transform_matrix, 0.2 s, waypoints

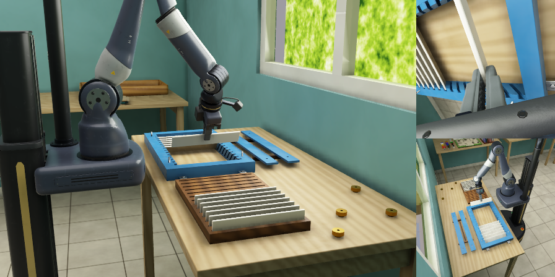R 390 42 104, 3 48 -88, -1 -88 -48, 5. Base. Camera 5 -1312 448, 27 93 -24, 96 -28 0
matrix: 1.000 -0.010 0.025 0.390 -0.021 -0.877 0.480 0.042 0.017 -0.480 -0.877 0.104; gripper: 0.005
base: 0.000 0.000 0.000

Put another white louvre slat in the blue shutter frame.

matrix: 0.999 -0.014 0.036 0.391 -0.032 -0.815 0.579 0.098 0.022 -0.580 -0.815 0.096; gripper: 0.000
